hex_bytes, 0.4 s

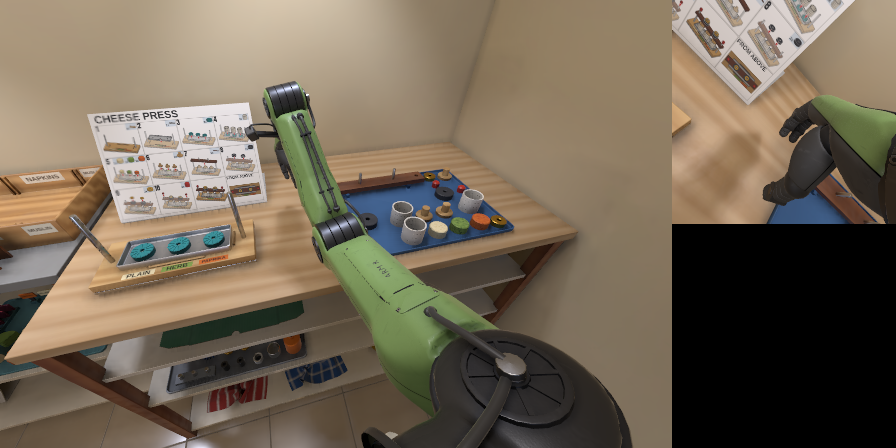R -116 356 590, 18 98 -10, -38 16 91, 67, tips 15 5 124, 24 88 126, 6 88 125, -10 41 66. Base. Head -38 41. Camera 1352, 0 66 75, 100 0 0

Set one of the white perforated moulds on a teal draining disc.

2AB7568D2831782ABE4BF800800800800800800800800800800800800800800800800800
